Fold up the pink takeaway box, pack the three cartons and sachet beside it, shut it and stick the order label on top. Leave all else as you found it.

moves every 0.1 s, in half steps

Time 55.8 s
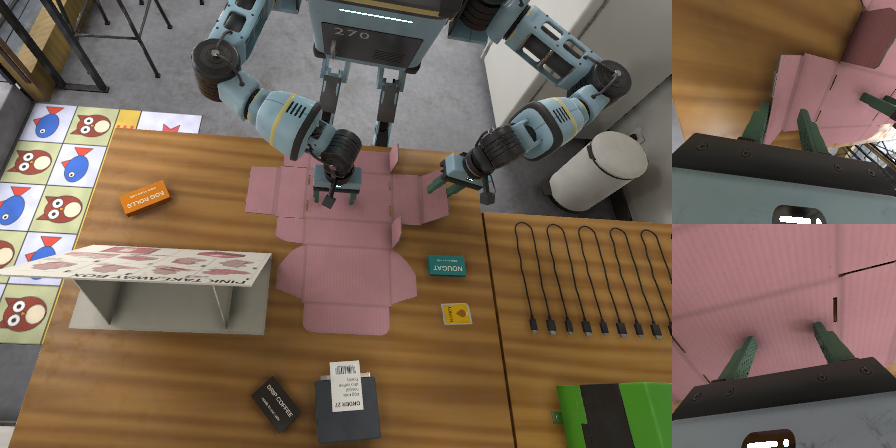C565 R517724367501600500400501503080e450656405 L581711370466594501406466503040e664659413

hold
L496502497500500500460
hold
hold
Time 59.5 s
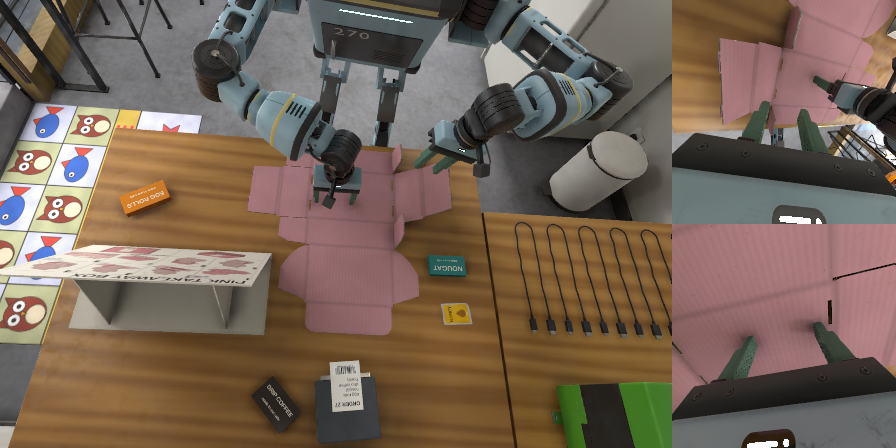C565 R517724367501600500400501503080e450656405 L566684371466594501406466503041e654649401

L500502498
hold
R493510505500500502495 L493510495501500496540
R484490514 L479526489499502492500
R463480531500502500500 L463548487500502486500
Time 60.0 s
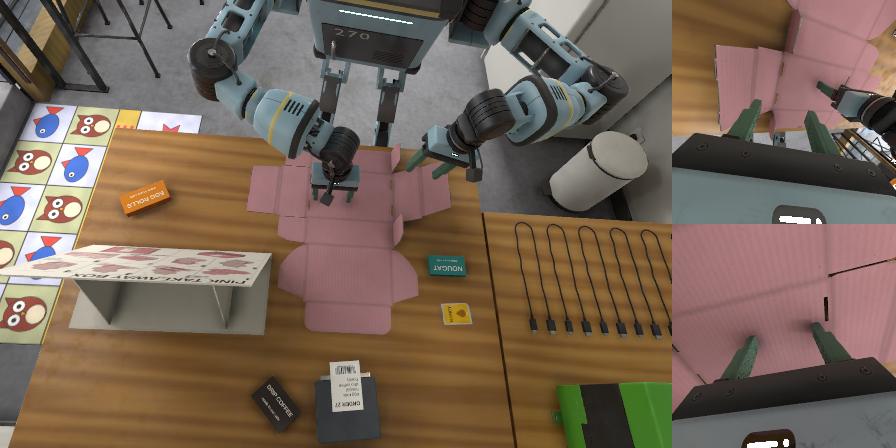C565 R514723370500600500400500503075e449656405 L563688369470595502405470504069e651650399

R442478553501502496500 L451570487499500478500e435510457
R432490571501500496500 L443582488500500474500e420512453
R430500581501500496500 L439584490498500471500e404516453
R438500582501500494500 L440584494498500471500e402522460
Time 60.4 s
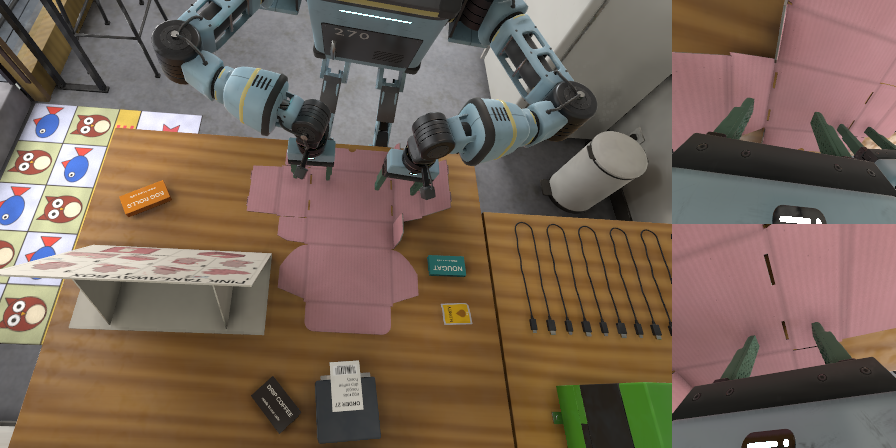C565 R500721385504600499400504504075e430654414 L550706367490599501401490504081e633653389

R444494581 L446580497497500475500e411526472
R456500569503500496500 L460574499498500484500e434526483
R471518547 L480564499
R484526526 L494550499498500498500
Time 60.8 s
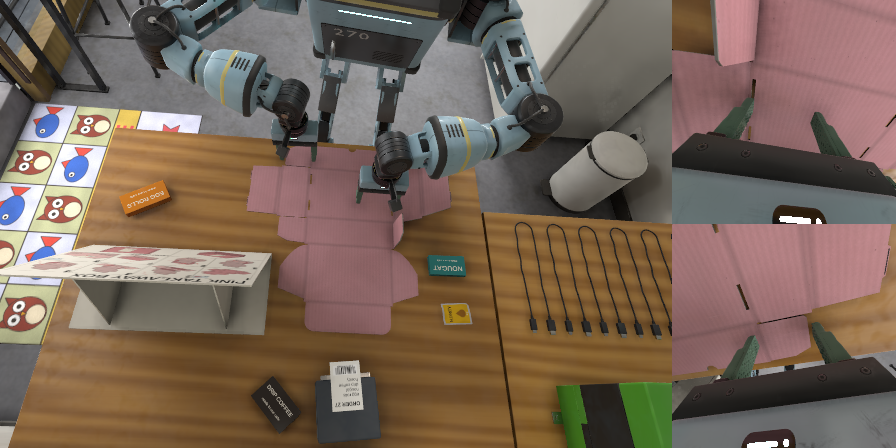C565 R491723399506600500400506504075e417655425 L543721366500600500400500504081e618659385

R495522509500500500500 L500538500
R500516502 L500524500
hold
hold
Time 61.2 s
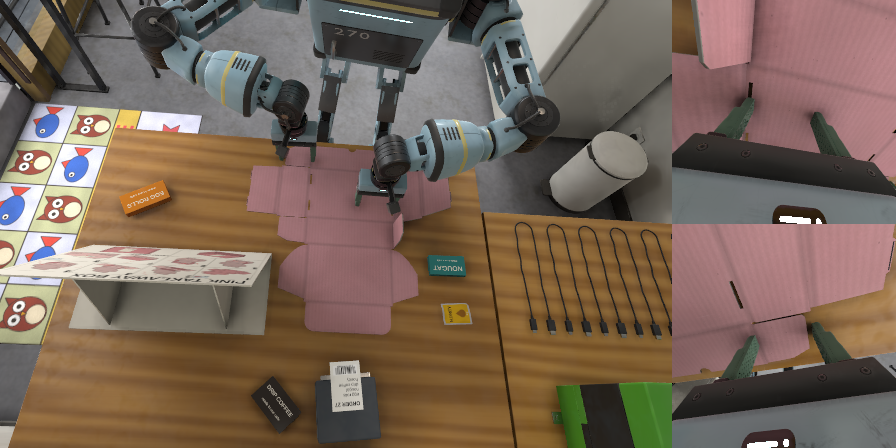C565 R491724399506600499400506504075e417656425 L543723366500600499400500504080e618661385

R506508501 L500518500
R512506500502498498500 L500522500
R514504500
R514502498
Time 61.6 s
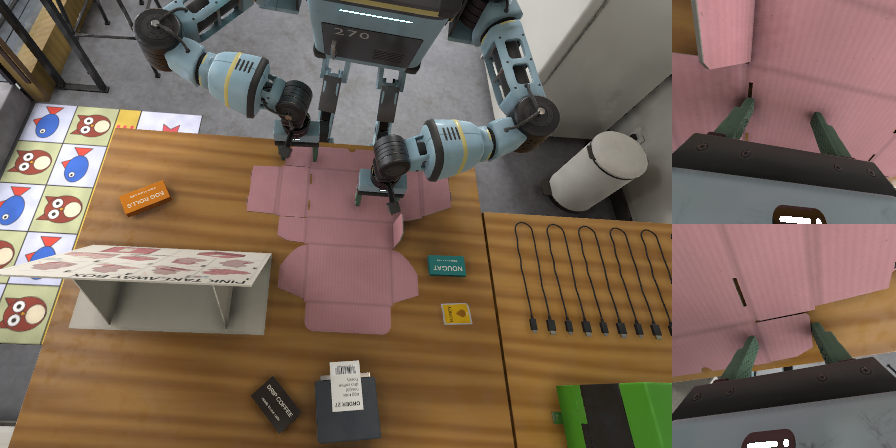C565 R493724399505600500400505503076e418656424 L543723366500600499400500504080e618661385

R510498497
R506494497
R508484497
R510474497
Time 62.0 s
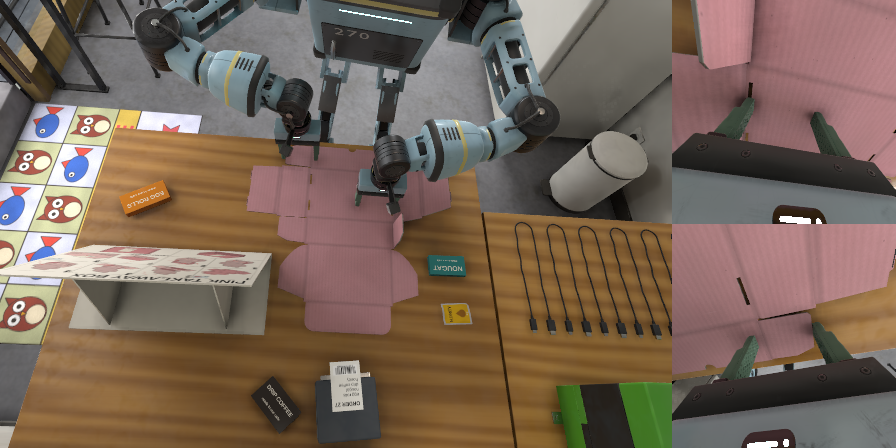C565 R493722399505600500400505503076e419656424 L543723366500600499400500504080e618661385

R515466496e503476494
R523458497
R535454495
R545456496
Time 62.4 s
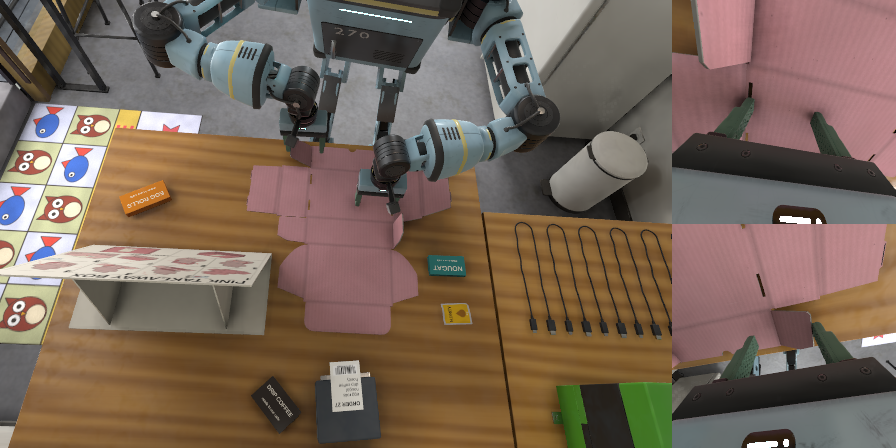C565 R498712399505600500400505503076e421651421 L543723366500600499400500504080e618661385

R555466495
R563476495499498494500
R567486495498498482500
R567498495498500467500e506520497
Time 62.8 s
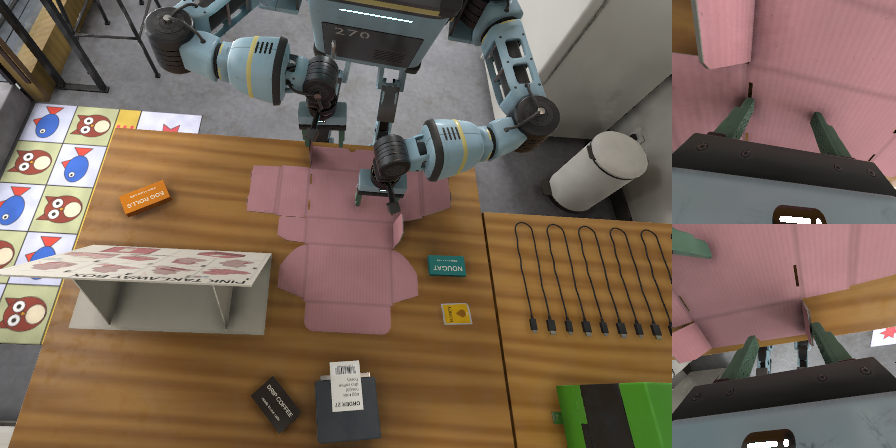C565 R511706399512599499401512503075e429648415 L543723366500600499400500504080e617661385

R561512494499500462500e491532507
R553526495499500462500
R543540496501500462500
R535542497499498464500
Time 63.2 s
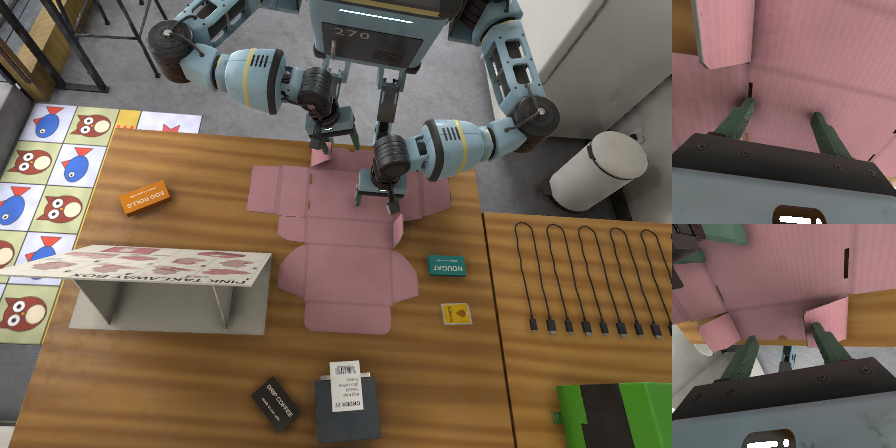C565 R521711398538592499408538503075e427657417 L543723366500600499400500504080e618661385

R525542495499500478500
R517538496499498492500
R505504497496494501500
R491466493493488507500
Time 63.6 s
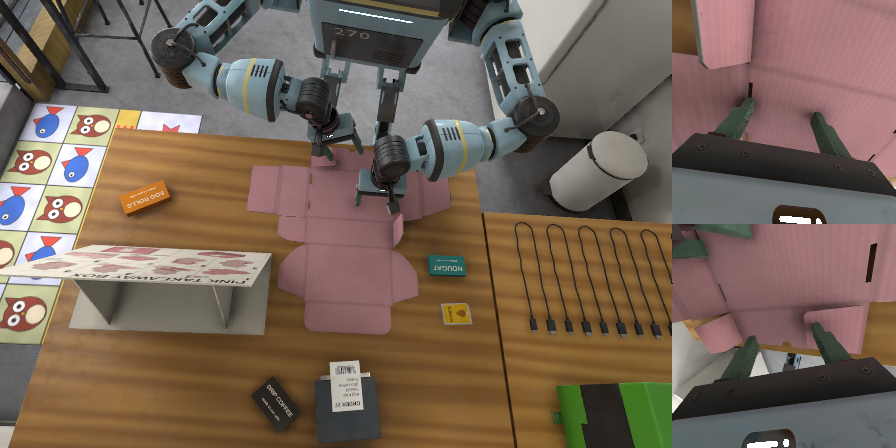C565 R524715398543590498410543499075e426663419 L543723366500600499400500504080e618661385

R480464469486478510500
R470482439480474511500e501466494
R457498417485486508500
R445508404494500501500
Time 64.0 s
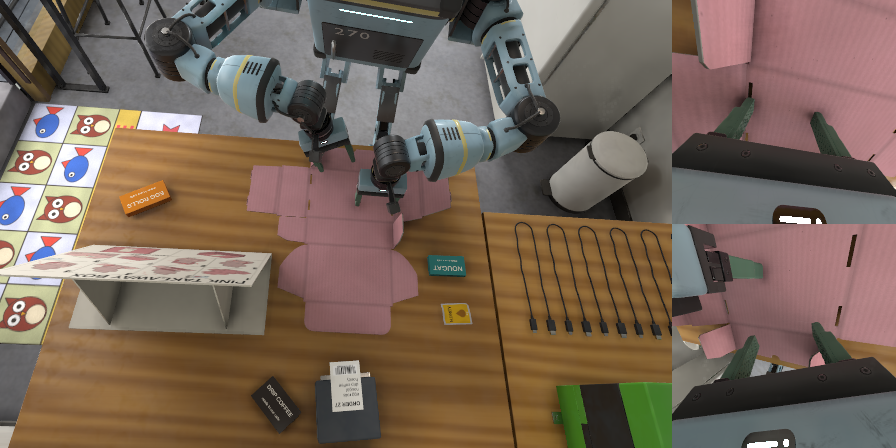C565 R516711384537593493408536483075e425657418 L543723366500600499400500504080e617661385

R437514401502508502500
R433516402505512507500
R432516404506514513500e516490486
R432518406507516521500e532484474
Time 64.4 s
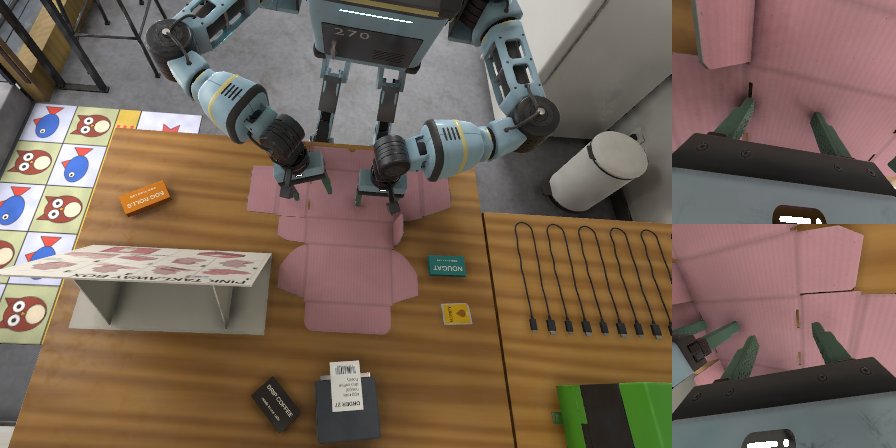C565 R501714363530595494405530493075e426657418 L543723366500600499400500504080e618661385

R434522410510514530500e552484463
R438528421512512534500
R453536443508510529500
R472540466503506521500
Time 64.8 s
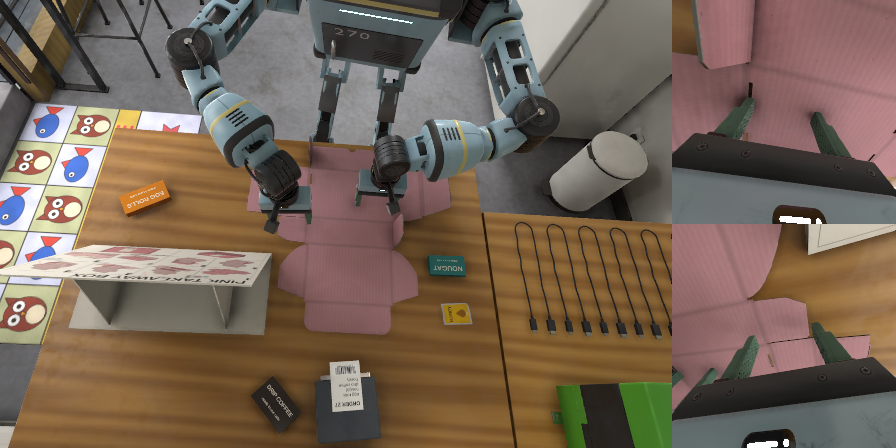C565 R489721349509600499400509502075e437655410 L543723366500600499400500504080e618661385

R488534484
R497524494499502504500
R498514498
hold
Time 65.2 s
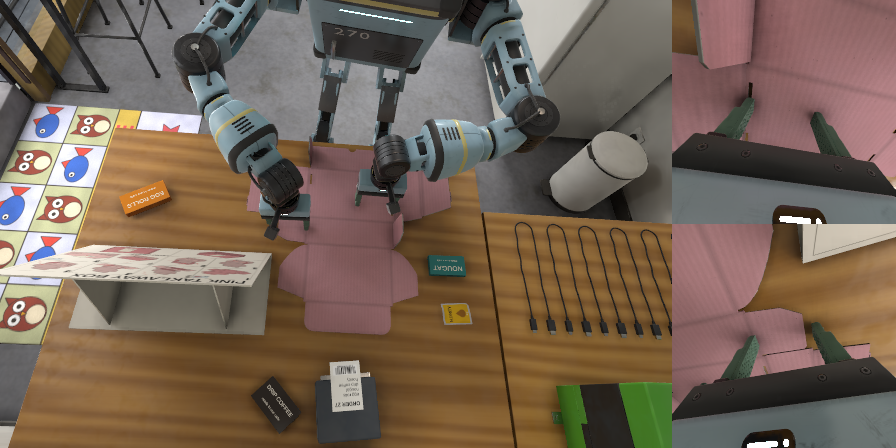C565 R489724348506600499400506503075e440657409 L543723366500600499400500504080e618661385

hold
R508506499
R516506498
R520504499
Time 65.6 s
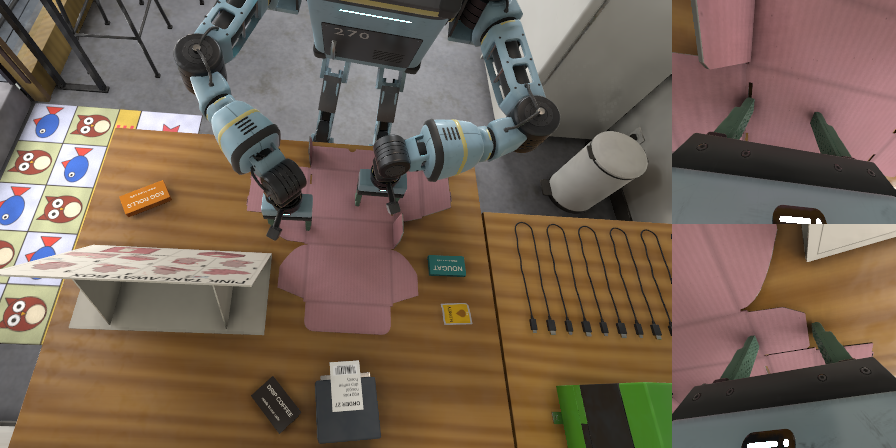C565 R490724348505600499400505503075e441657408 L543723366500600499400500504080e618661385

R516504498
R510500499
R506494499
R508484499
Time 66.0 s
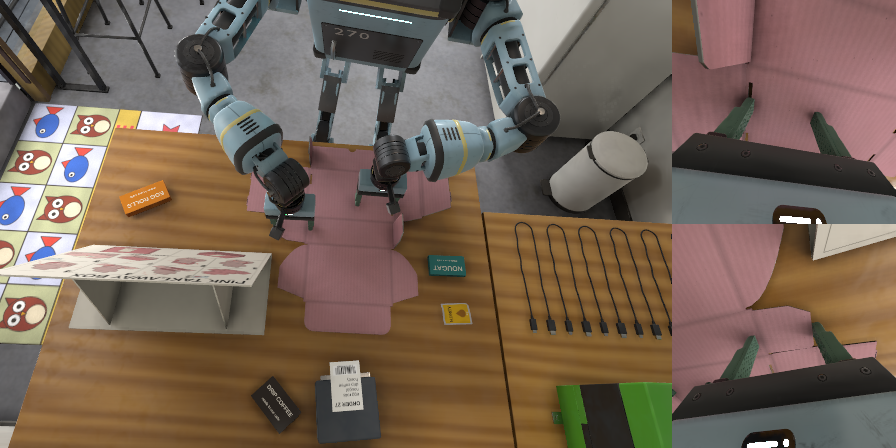C565 R491723348505600499400505503076e442657408 L543723366500600499400500504080e618661385

R510476499
R514466498
R522460499e509474493
R534456499
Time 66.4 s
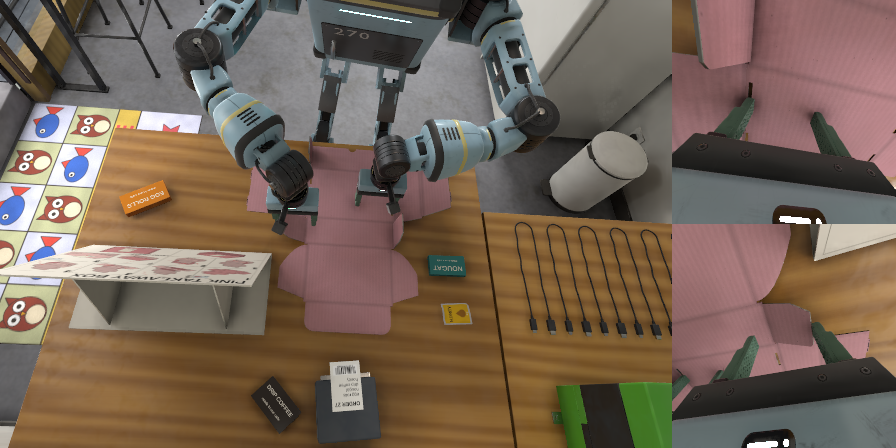C565 R494715348505600499400505503076e443653407 L543723366500600499400500504080e618661385

R545456498
R557466498
R563476497501500494500
R569488497500500482500
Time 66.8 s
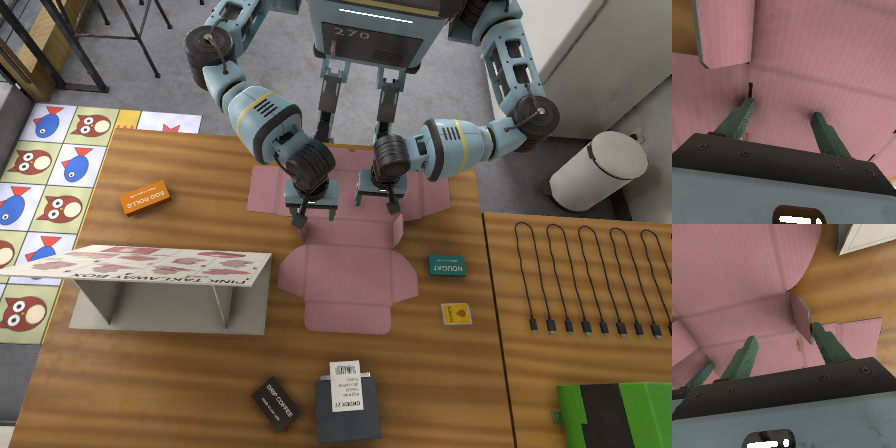C565 R505707347507600499400507503075e449649405 L543723366500600499400500504080e618661385

R567498497500500470500
R561514498501500464500e493532505
R555528497499498462500e489538507
R543540498499500462500
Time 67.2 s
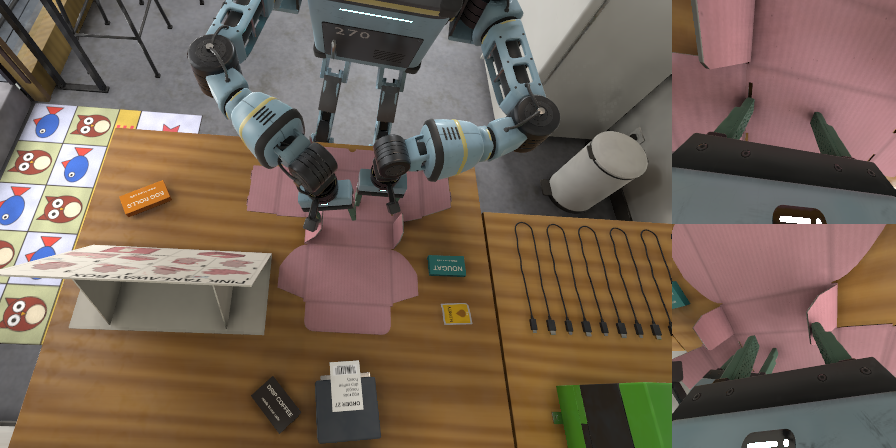C565 R518709347532595499405532503075e450654405 L543723366500600499400500504080e617661385

R534546499501500464500
R525544497501500478500
R516538498499500492500
R508494501498500502500
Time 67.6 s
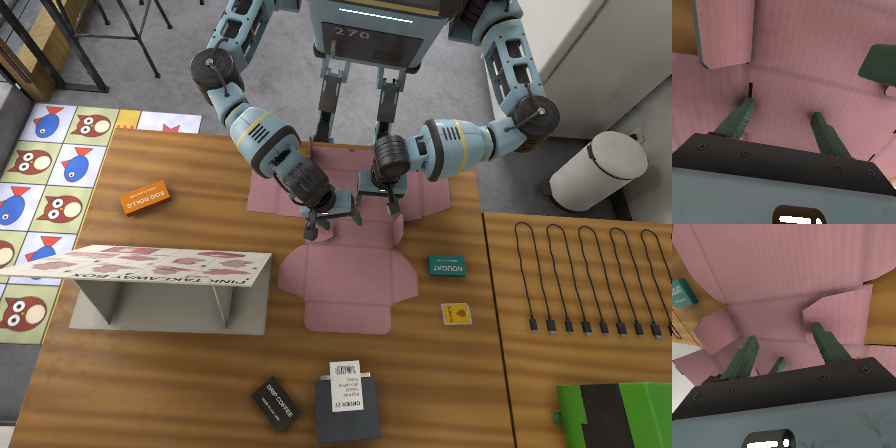C565 R522717347544590498410544503075e449663406 L543723366500600499400500504080e618660385

R497448506499498508500
R473424519499496520500e484436496
R447424533500496530500
R411448534500498528500
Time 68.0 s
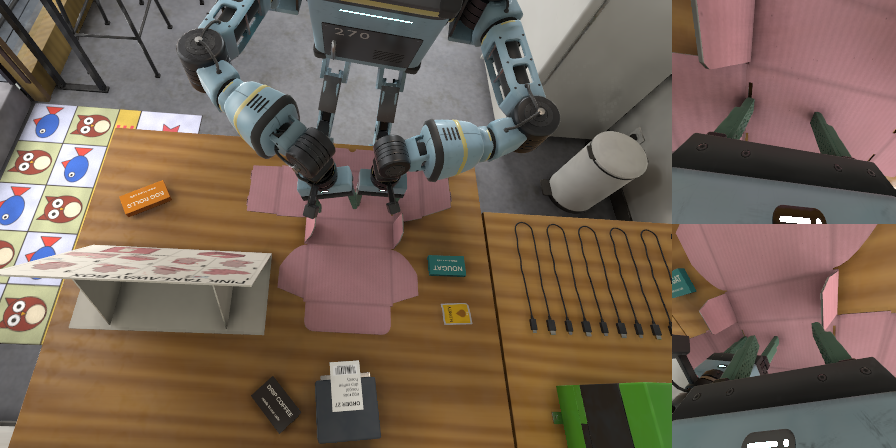C565 R515701353529596498404529500075e445652406 L543723366500600499400500504080e618661385

R383476530501500520500
R369498529502500514500e417484543
R371510531502500512500e416488553
R377528540502502512500
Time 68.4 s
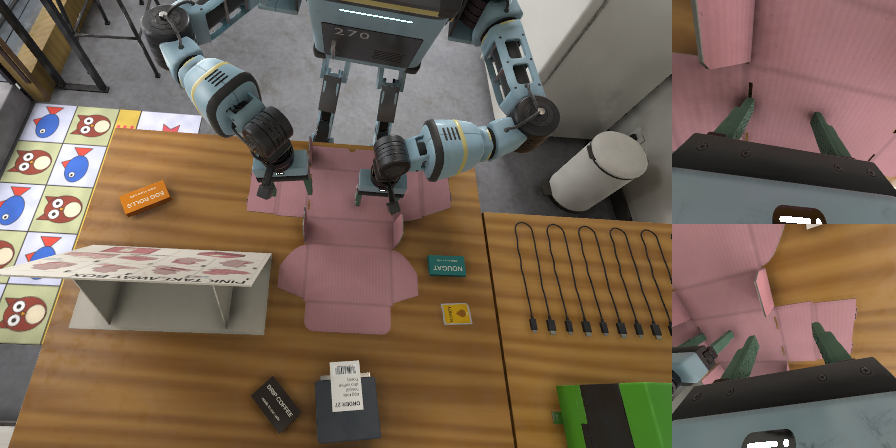C565 R487700360518598498402518500075e428648416 L543723366500600499400500504080e618661385

R389546547502502514500
R412570555504504515500
R436586554502504512500
R464584540503502508500e476524527
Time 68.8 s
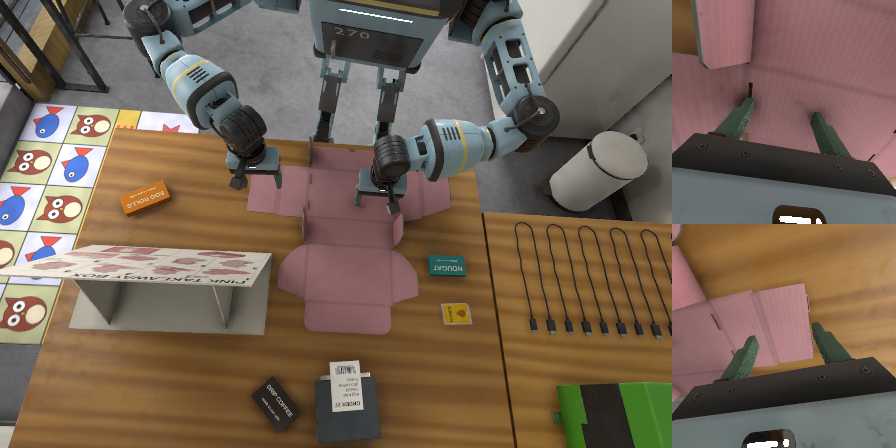C565 R469716372508600499400508503075e414653428 L543723366500600499400500504080e618661385

R485570524501500504500
R497546510
R498528502
hold
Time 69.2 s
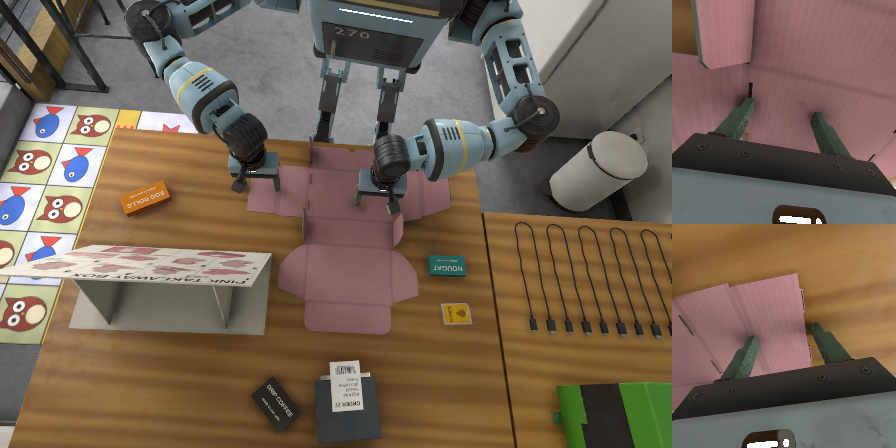C565 R469724375506600499400506503075e413656429 L543723366500600499400500504080e617661385

hold
R509508495
R517506494
R519504495500500498500
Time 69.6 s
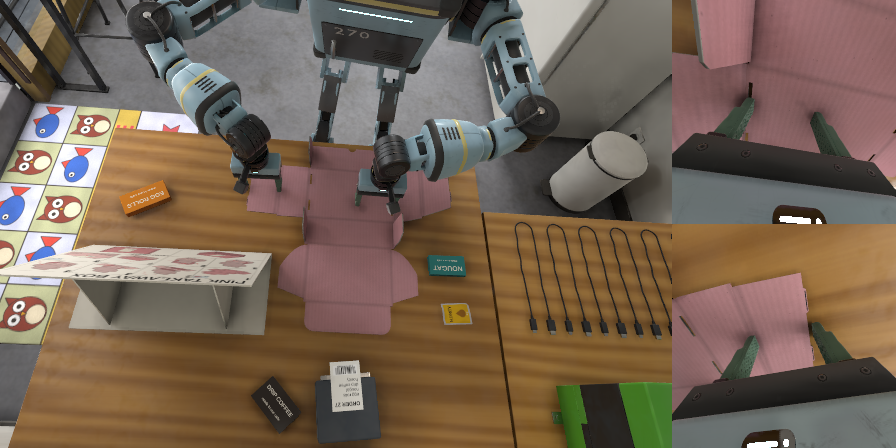C565 R470724375505600500400505503075e414656428 L543723366500600499400500504080e618661385

R517502496
R510498497
R508490497
R510476497
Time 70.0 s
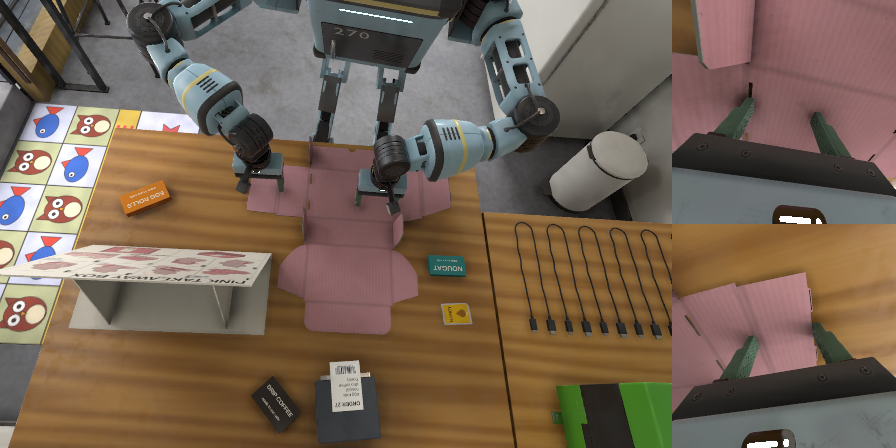C565 R471723374505600500400505504076e415656428 L543723366500600499400500504080e618661385

R512462498
R521456497
R529456496
R539460497499500492500e507480491
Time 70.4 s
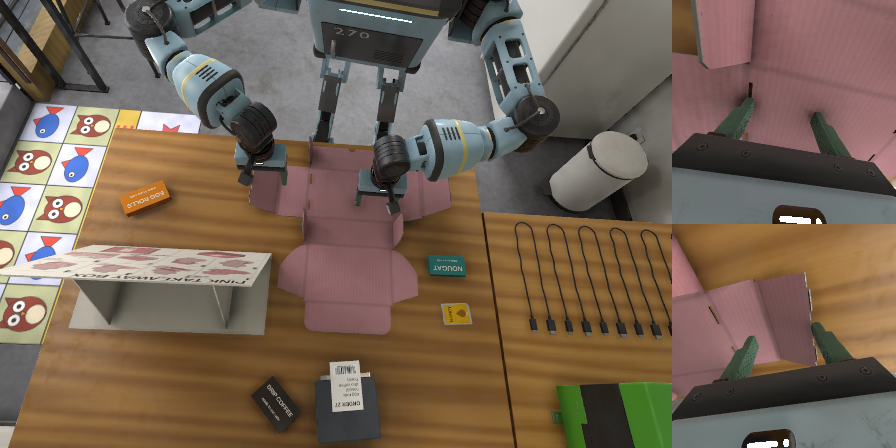C565 R474713374505600500400505504077e415652426 L543723366500600499400500504080e618661385

R537468497500498488500
R504492499500498486500
R466520497500500486500
R456552498501500490500
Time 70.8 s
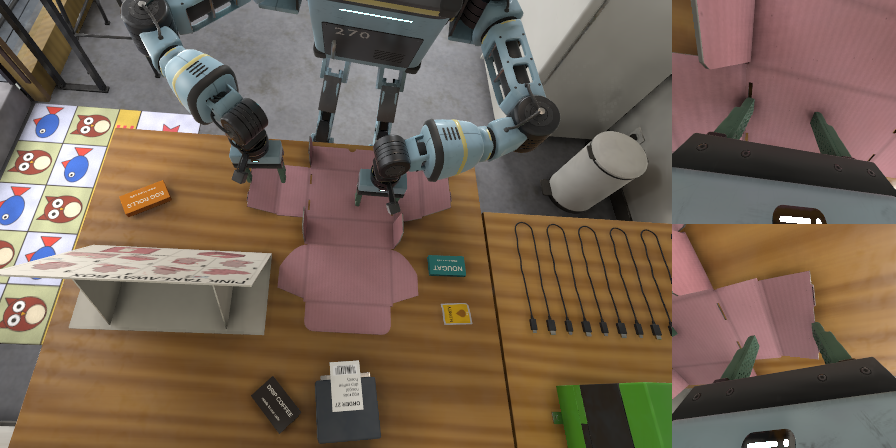C565 R472713374513599499401513504075e413652429 L543723366500600499400500504080e617660385

R470570498
R498546498501500494500
R519506496499500490485
R527466498499500480500
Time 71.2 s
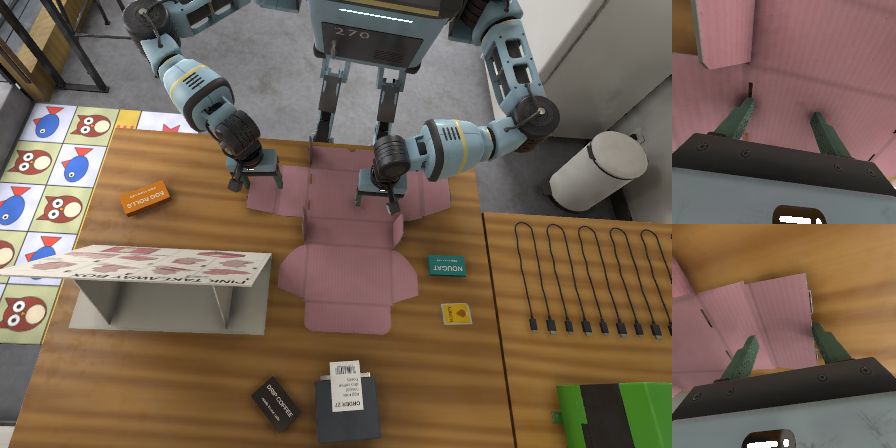C565 R471720374519598499402519504068e412657431 L543723366500600499400500504079e618660385

R529446498498500471465e488486513
R533456496499498476500 L502522502
R529482498500498482460
R514496498499500490460
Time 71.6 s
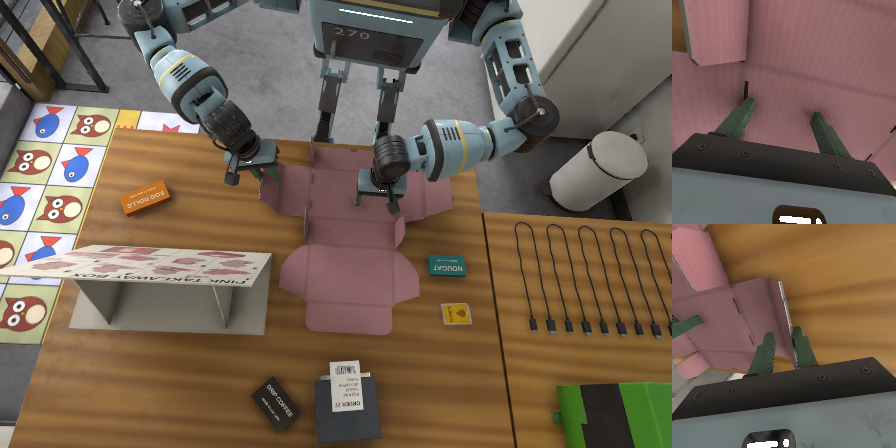C565 R476712374534594499406534503019e409655434 L542723366500600499400500504080e617661385

hold
hold
hold
hold
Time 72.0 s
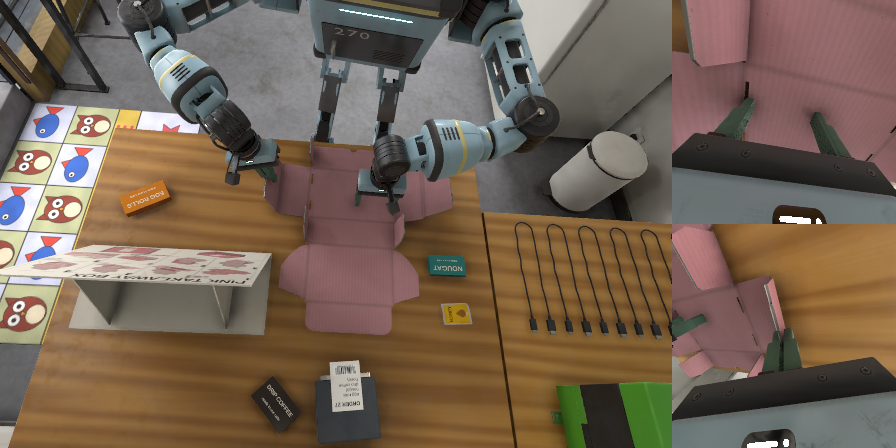C565 R477712374535594498406535503002e409656434 L542723366500600499400500504080e617661385

hold
hold
R508472497
R523442497
R545432496
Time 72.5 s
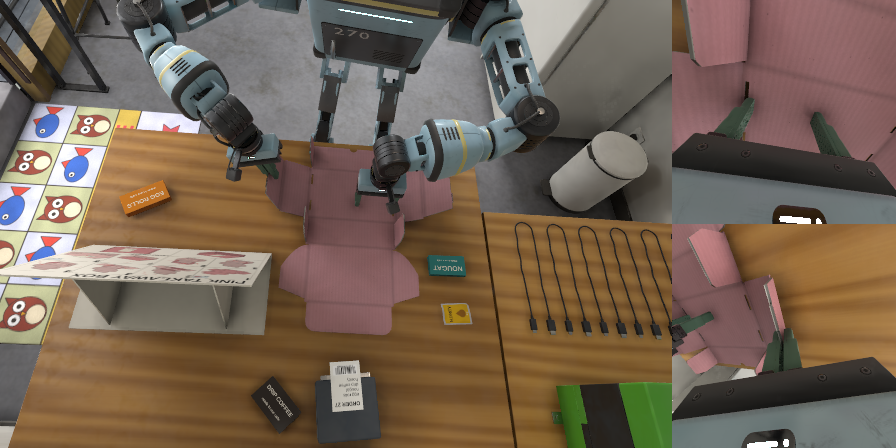C565 R479705374534594498406534504002e410653433 L542723366500600499400500504080e617661385

R559440496
R571456496
R571474496e535482462
R547488496
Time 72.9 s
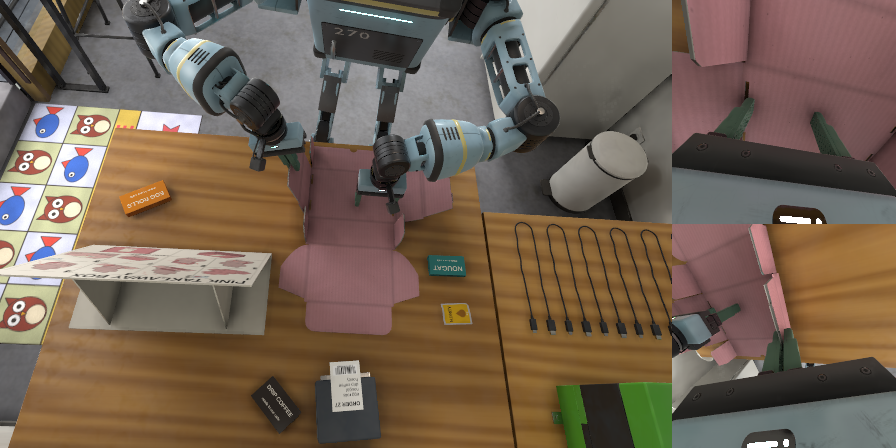C565 R493695374533594498406533504002e417649424 L542723366500600499400500504080e617661385

R516496498500498498538
hold
hold
hold
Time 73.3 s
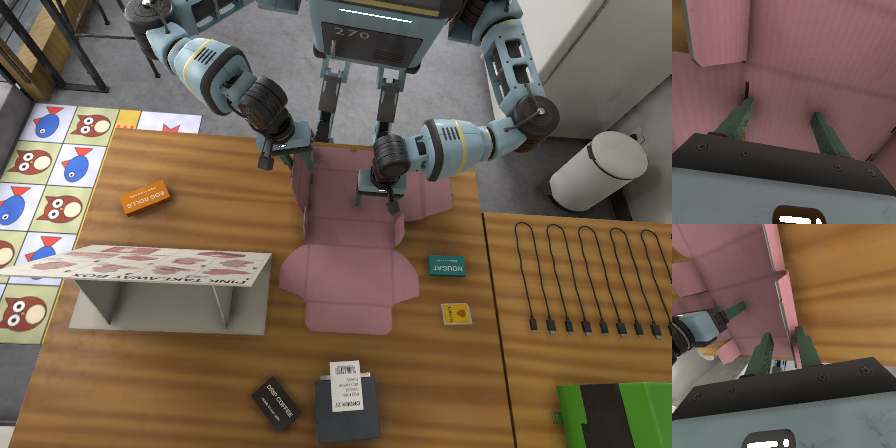C565 R495695374534594498406534503039e418648423 L542723366500600499400500504080e617661385

hold
hold
R498496498
R486460498
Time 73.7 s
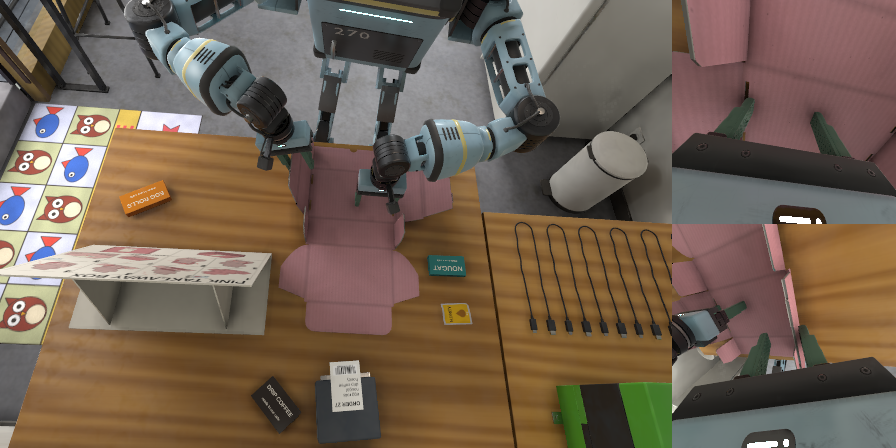C565 R495693374534594499406534503040e418648423 L542723366500600499400500504080e617661385

R474428496
R480446497
hold
R498502498
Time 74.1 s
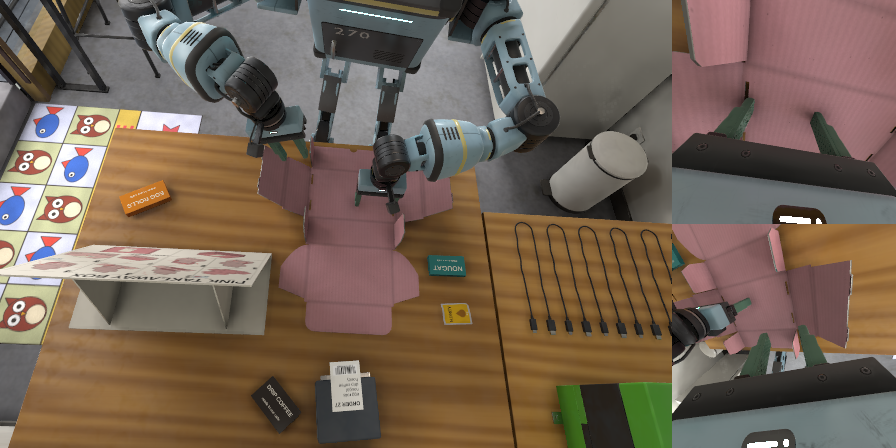C565 R492684374534594499406534503040e417644425 L542723366500600499400500504080e617661385

hold
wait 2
R501502496
R499504494
hold
